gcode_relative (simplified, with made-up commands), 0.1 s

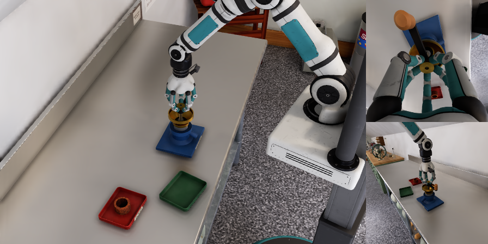R 582 61 182, 0 0 -100, -52 86 0, 28, tips 0 -22 146, 21 -7 145, 13 17 146, -12 18 146, -21 -6 146. Base. Camera -194 1241 1335, 41 -63 -66, -84 -55 0

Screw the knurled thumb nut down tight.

G91 G1 X0.3 Y-0.5 Z0.1 A0.0 B0.1 C-7.5 S11.7
